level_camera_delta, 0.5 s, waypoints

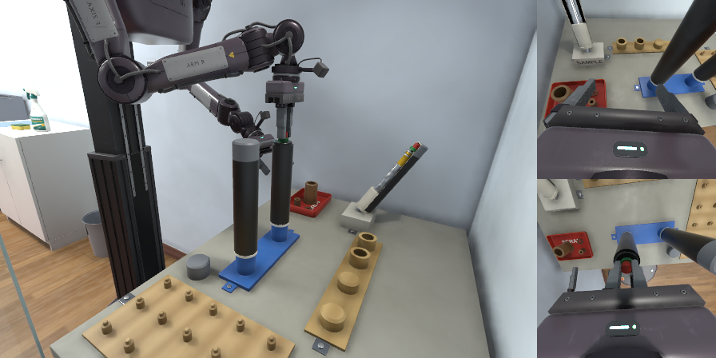R 42 116 659, 1 100 0, -52 0 -86, 18. L 39 249 808, 61 57 -54, -66 0 -75, 110. Base. Camera 420, 1 34 94, 100 -3 0

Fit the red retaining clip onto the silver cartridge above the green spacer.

R497520500500500500482 L501500500500500500500 B500500500
